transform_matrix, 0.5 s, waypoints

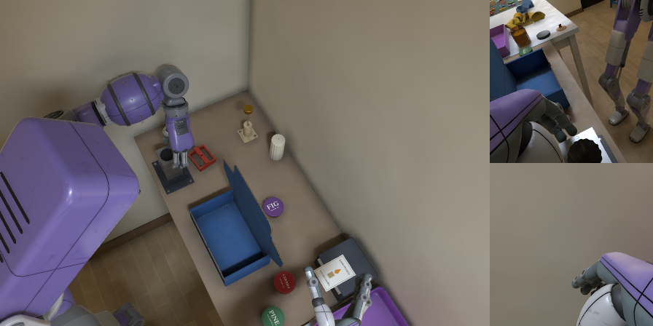R 452 -287 386, 73 68 9, 67 -68 -30, 96, tips 15 -12 123, 21 106 124, 4 106 125, -13 107 122. L 456 264 120, -18 23 -96, 29 94 17, 60, tips 15 -9 124, 24 -85 125, 6 -85 125, -10 -43 56. Base. Camera 196 -296 1177, 33 33 -89, 73 -68 1
right matrix: 0.143 0.667 0.731 0.452 -0.282 -0.680 0.676 -0.287 0.949 -0.303 0.091 0.386; gripper: 0.096; thumb: 0.015 -0.012 0.123; index: 0.021 0.106 0.124; middle: 0.004 0.106 0.125; ring: -0.013 0.107 0.122
left matrix: -0.940 0.287 -0.182 0.456 0.243 0.942 0.229 0.264 0.238 0.171 -0.956 0.120; gripper: 0.060; thumb: 0.015 -0.009 0.124; index: 0.024 -0.085 0.125; middle: 0.006 -0.085 0.125; ring: -0.010 -0.043 0.056
base: 0.000 0.000 0.000

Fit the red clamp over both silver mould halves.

right matrix: 0.143 0.667 0.731 0.452 -0.282 -0.680 0.676 -0.287 0.949 -0.303 0.091 0.385
left matrix: -0.954 0.260 -0.147 0.466 0.225 0.950 0.217 0.257 0.196 0.174 -0.965 0.169; gripper: 0.096; thumb: 0.015 0.013 0.123; index: 0.024 -0.105 0.124; middle: 0.006 -0.106 0.125; ring: -0.010 -0.040 0.066
